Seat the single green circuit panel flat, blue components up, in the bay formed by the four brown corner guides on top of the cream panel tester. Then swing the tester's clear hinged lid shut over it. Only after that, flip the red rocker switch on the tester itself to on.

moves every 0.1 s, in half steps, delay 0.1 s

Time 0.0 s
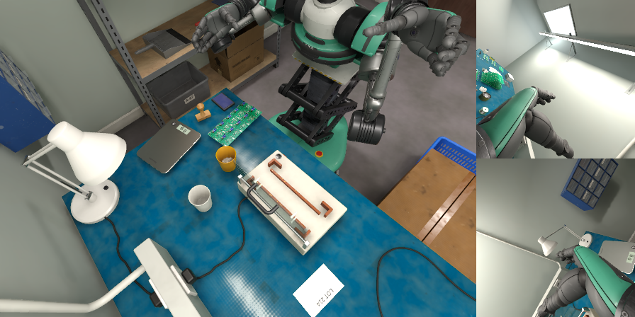C558 R478601409506491401403521492096t515488623i521606624m504606625r487607622l472604602e466665502 L558566339420484443441524577096t515512623i521394624m504394625r487393622l472396602e584664371

hold
Lm500502500
Li498500500m500519499r500511501l500502501
Li496500500m500544485r500542494l502524507
Li495500500m502554462r502563467l506554496
Lm502539457r503549448l507560468
Li498500500m502516470l505537455
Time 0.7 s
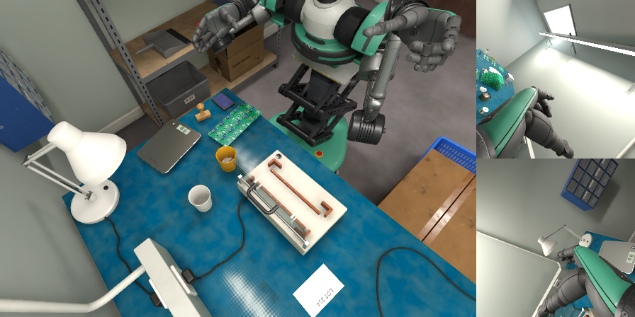C558 R478601409506491401403521492096t515488623i521606624m504606625r487607622l472604602e466665502 L558566339420484443441524577075t515512623i517395624m505448598r489451601l476440605e584664371

Ll501510466
Lm500501494
Li500501500m500500496r500499495l500499494
L496504505500502496500t500494501i500506501
L490514511497506488500t500489501i500511501
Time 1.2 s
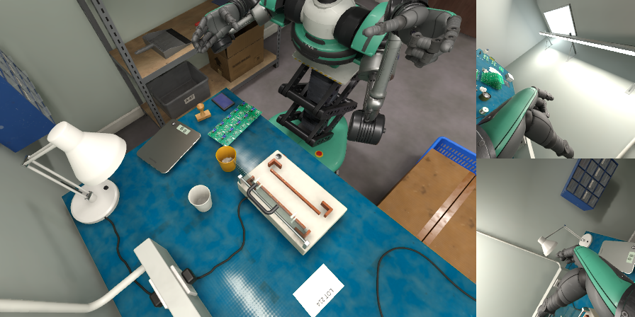C558 R478601409506491401403521492096t515488623i521606624m504606625r487607622l472604602e466665502 L558566339419484443441524577071t515512623i515396624m506456575r490460568l478462561e584664371

L483526518494510480500t500488501i500514498
L477534524492514472500t500489499i500514492
L472540530490516466500t500489493i500514484
R501498502 L470542531491516463500t500487485i501511486
L469542529491518463500t500490485i501510492
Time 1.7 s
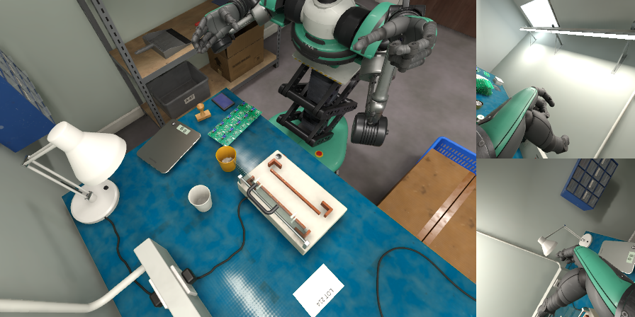C558 R478602409506491401403521492096t515488623i521606624m504606625r487607622l472604602e466665502 L552574345412500452457541580038t515492620i516420612m506456575r490460566l479461560e588668371

L469540529491518463500t501492489i501510497
L470540531490518466500t501489495i501510499
L470542531490518466500i501505500
L467542530490518466500t501492500i500500501
L467542530489518464500t500497499i501506498m500500498r500500499l500499499
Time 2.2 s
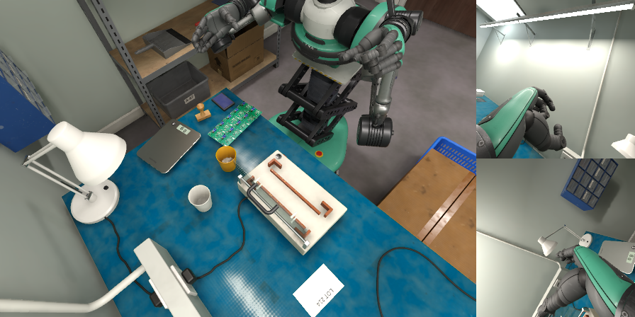C558 R478601409506491401403521492096t515488623i521606624m504606625r487607622l472604602e466665502 L544587353410525465485558580016t517476606i517433608m506456574r490460566l479461560e594672372

L467542530487520465500t500504500i500503500m501500500r500501500l500499500e523504499
L467544530489520467500t501500500m500500501e523504499
L465544531490522469500t501497500m500500501
L465544531487522468500
L464546532487522468500t500495498i501505497m500500499r500499499l501500499
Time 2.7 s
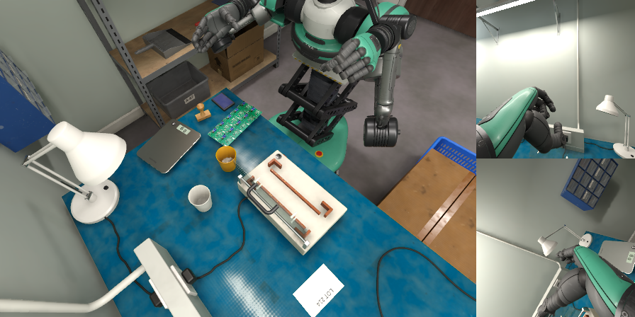C558 R478601409506491401403521492096t515488623i521606624m504606625r487607622l472604602e466665502 L535599362416548477518566573012t518473606i518436608m506457574r490460566l478461560e599673372

L464546532488522470500t500489495i502512494m500500497r500500497l501500498
L465546534488524470500t500500501i500499501m500500501r500499500l500501500
L465546534486524471500t500503502m500500501r500500501
L464546532486524471500i499493503l500500501
L462548534487526473500
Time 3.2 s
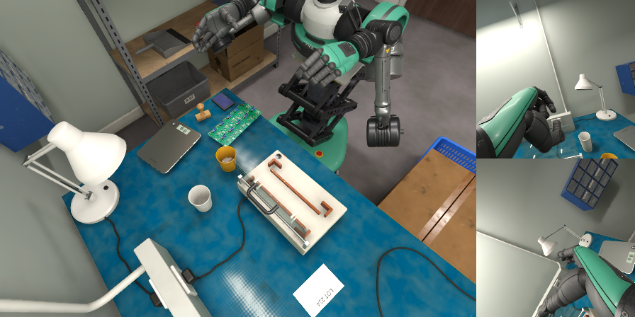C558 R478601409506491401403521492096t515488623i521606624m504606625r487607622l472604602e466665502 L525614371430570487553564556009t518470606i518436608m506457574r490460566l479461559e602673372

L463548535487526473500
L463550535487526473500
L460548535487526473500
L459550536488528474500
L460552537489530476500
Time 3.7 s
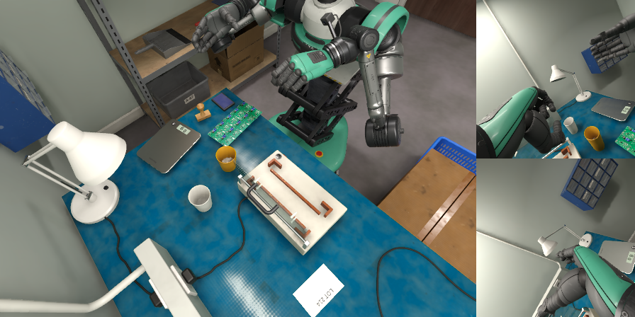C558 R478601409506491401403521492096t515488623i521606624m504606625r487607622l472604602e466665502 L516626380445583492576554536009t518471606i518436608m506457574r490460566l479461559e601672371

L460552537489530476500
L460552537488530477500
L460554537489530479500
L459556540491532478500
L457556541491532478500
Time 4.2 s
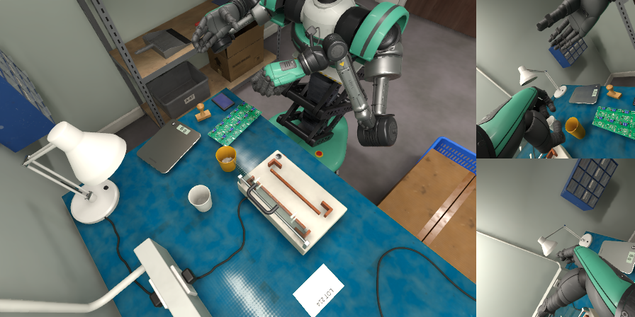C558 R478601409506491401403521492096t515488623i521606624m504606625r487607622l472604602e466665502 L505642391464593496593536505009t518471606i518436608m506457574r490460566l479461559e595671372

L456558540492532479500
L456558540493534481500
L457564541494534483500
L457568541494534483500
L460578537495536482500
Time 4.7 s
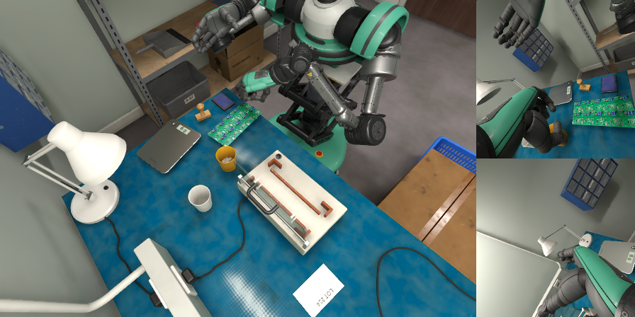C558 R478601409506491401403521492096t515488623i521606624m504606625r487607622l472604602e466665502 L496657401479598497595520477009t518471606i518436608m506457574r490460566l479461559e587672374

L461584536496536483500
L464592532499536484500
L465598531499536484500
L469596529499534487500
L472588527500532488500
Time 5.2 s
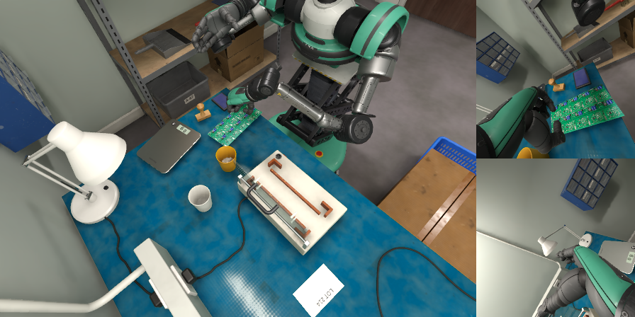C558 R478601409506491401403521492096t515488623i521606624m504606625r487607622l472604602e466665502 L487681410494600499584505446009t518471606i518436608m506457574r490460566l479461559e580675379

L480568520500524493500
L489544512501514494500
L494522506501506497500
L497510502499504498500
L498504501
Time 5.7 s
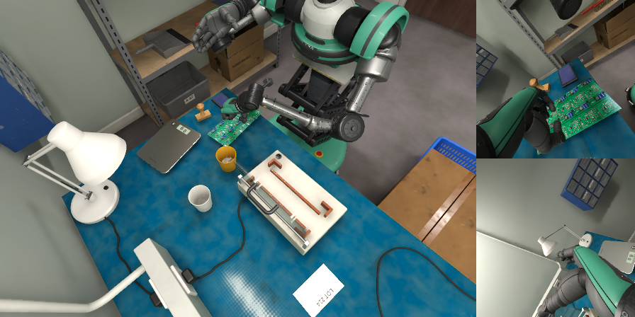C558 R478601409506491401403521492096t515488623i521606624m504606625r487607622l472604602e466665502 L483694414500600500575500433009t518471606i518436608m506457574r490460566l479461559e575678383

L500502500
hold
hold
L501500502
L499510503
L498522504
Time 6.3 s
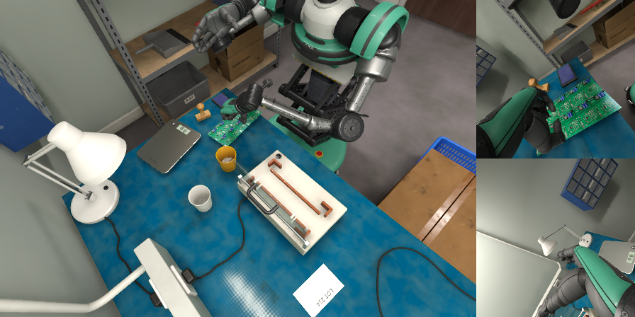C558 R478601409506491401403521492096t515488623i521606624m504606625r487607622l472604602e466665502 L483695414500600500574500433009t518471606i518436608m506457574r490460566l479461559e575678383

L495532503501502502500
L495536503
L498532504
L499526503
L500520500
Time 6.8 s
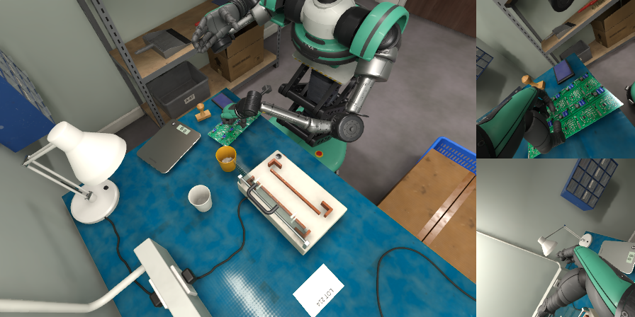C558 R478602409506491401403521492096t515488623i521606624m504606625r487607622l472604602e466665502 L482703415500600500574500432009t518471606i518436608m506457574r490460566l479461559e577681385

L500520500
L500518500
L500516500
L502510499
L502510499
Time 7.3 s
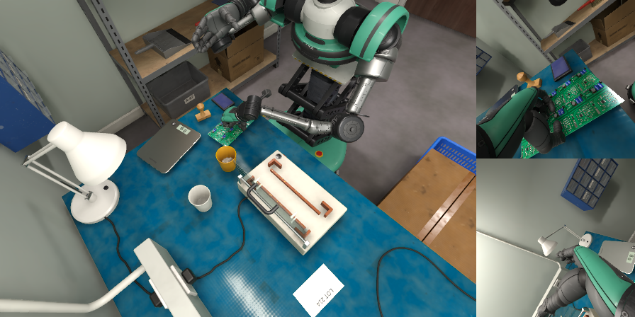C558 R478601409506491401403521492096t515488623i521606624m504606625r487607622l472604602e466665502 L482707415499600500574501432009t518471606i518436607m506457574r490460566l479461559e577682386

Lt500496501i500504501
hold
Lt500496501i500504501
Li500504501
Lt500498501i500504501
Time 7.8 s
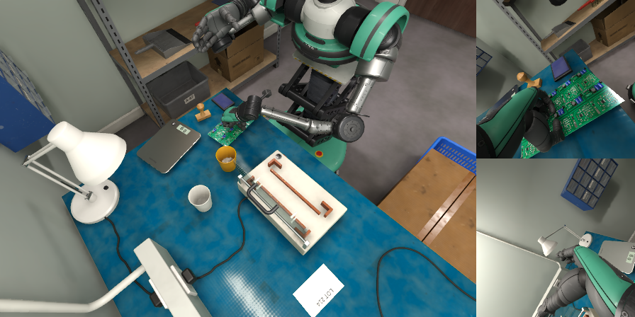C558 R478601409506491401403521492096t515488623i521606624m504606625r487607622l472604602e466665502 L482707415499600500574501433004t517467606i518440607m506457574r490460566l479461559e578682386

Li500504501
Lt500498500i500504501
Lt500497500i500504501
L502510499501500497500i500504501
Lt500502501i500504501
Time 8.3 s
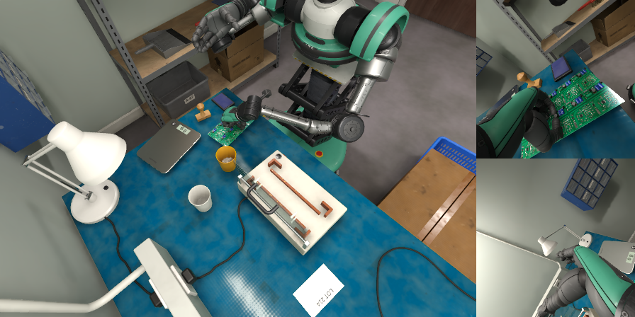C558 R478601409506491401403521492096t515488623i521606624m504606625r487607622l472604602e466665502 L481707415499600500574501433000t517464606i519445607m506457574r490460566l479461559e577682386

Lt501497498i501503498
Lt502489494i502509494m500500497r500500498l500500498
Lt502481488i503515489r500500497
Lt502481488i503516489m500500497r500500497l501500497
Lt502480488i503517489m500500497r500500497
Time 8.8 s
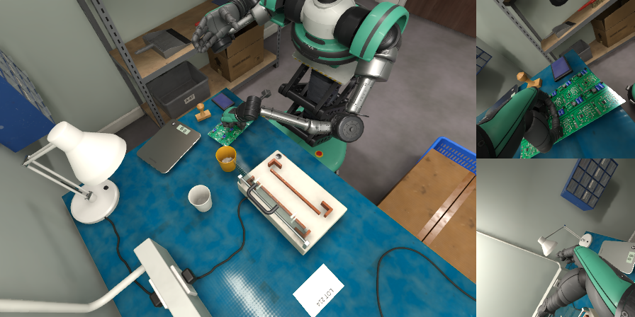C558 R478601409506491401403521492096t515488623i521606624m504606625r487607622l472604602e466665502 L481707415499600501574501433000t518463605i520446606m506457571r490460564l479461558e577682386

Lt503480488m500500497r500500497l501499498
Lm500500497r500500497l500500498
Lm500500497r500500497l500500498
hold
L504506500m500500497r500499498l500499498
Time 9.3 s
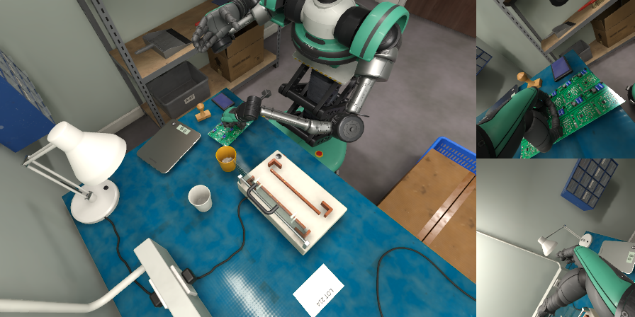C558 R478601409506491401403521492096t515488623i521606624m504606625r487607622l472604602e466665502 L481707415499600501574501433000t518463606i519446607m507456567r491460559l479460554e577682386

L504498500
L503486501
L502472499t503481487i504518487m500499498r499499498l500499498
L500462500
L500464500
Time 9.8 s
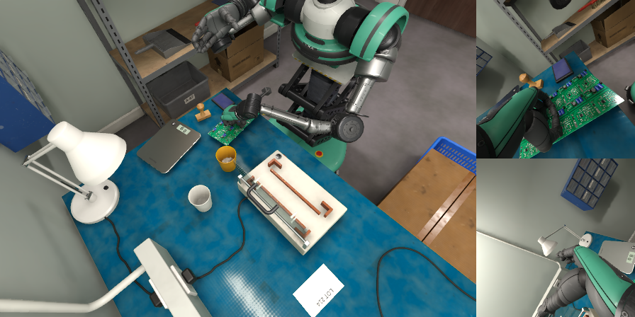C558 R478601409506491401403521492096t515488623i521606624m504606625r487607622l472604602e466665502 L482702415500600501574501433000t517462606i519446607m507456563r490459556l478459551e576681385

L500474500m500499500r500498499
L500486500
hold
hold
L501488502
L501474502
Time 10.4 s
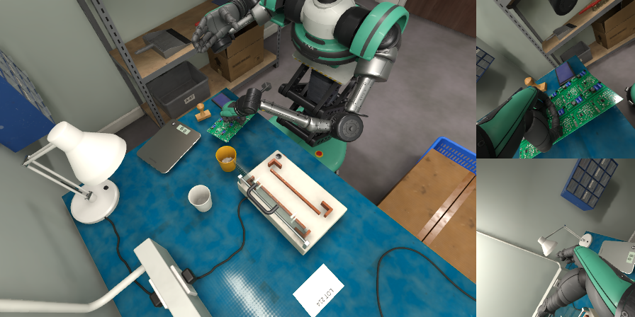C558 R478601409506491401403521492096t515488623i521606624m504606625r487607622l472604602e466665502 L482699415500600501574500433000t517462606i519446607m507455563r490457556l478459551e575680385

L500452500
L502434499
L504422495501496502500
L508422490501492502500
L521438473500480500500
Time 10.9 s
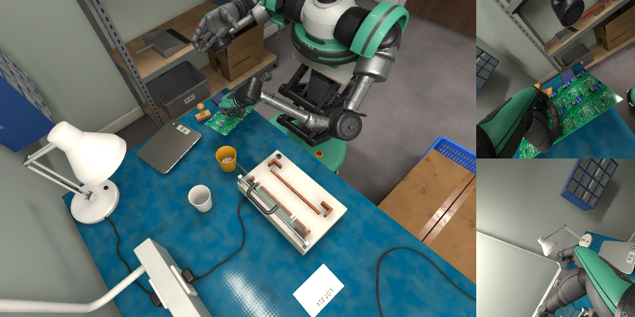C558 R478601409506491401403521492096t515488623i521606624m504606625r487607622l472604602e466665502 L482686414499600501574501433000t517462606i519446607m507455563r490457556l478459551e572675383

L531458456500470500500
L535478447501464502500
L535492447501462502500
L536500449501460502500
L535500451501460502500
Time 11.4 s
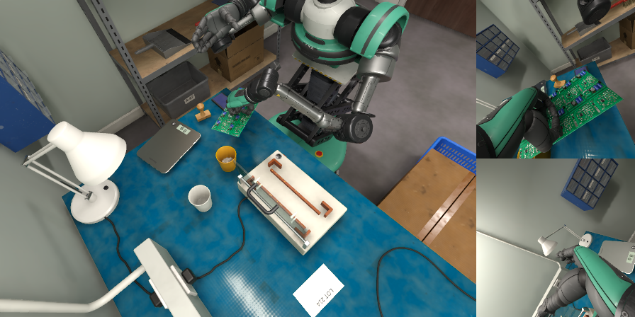C558 R478601409506491401403521492096t515488623i521606624m504606625r487607622l472604602e466665502 L489677404498600501589502455000t517462606i519446607m507455563r490457556l478459551e580674377

L535500451501462502500
L534500450501462502500
L534500450501462502500
L533498451501462502500
L534500452501462502500
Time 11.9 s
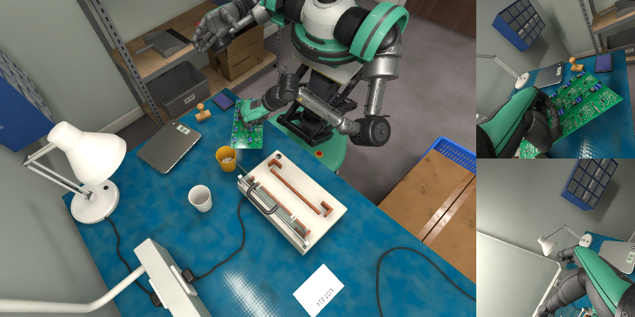C558 R478601409506491401403521492096t515488623i521606624m504606625r487607622l472604602e466665502 L498677390495600501599505489000t517462606i519446607m507455563r490457556l478459551e594676374

L535500451500462500500
L535500451500462500500
L534500450501460502500
L535500447499460503500
L536498444499462503500
